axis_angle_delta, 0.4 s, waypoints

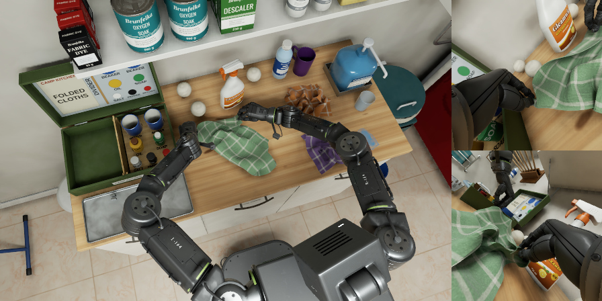R 679 -32 957, 34 57 -75, 38 64 66, 0, tips 12 31 105, 19 43 106, 1 43 106, -11 38 102, -23 40 92. L 656 173 971, 14 -2 -99, -98 14 -14, 0, tips 13 -35 104, 18 -44 106, 3 -34 103, -10 -38 102, -23 -40 92. Base. Camera 141 207 2077, 35 -12 -93, -29 -96 1

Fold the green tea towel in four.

right position: -3.0 -0.7 4.2; rotation: -0.27 0.27 -0.93 7.6; thumb: 0.4 3.1 -1.5; index: -0.4 -1.9 -0.9; middle: 0.2 -0.9 -0.5; ring: 0.0 0.0 0.0; little: 0.0 0.1 0.0
left position: -1.0 0.5 3.0; rotation: -0.17 0.99 0.02 0.7; gripper: 0.0; thumb: 0.3 -2.5 -1.3; index: -0.2 1.7 -0.8; middle: 0.0 0.3 -0.2; ring: 0.0 0.0 0.0; little: 0.0 0.0 0.0
base: 0.0 0.0 0.0
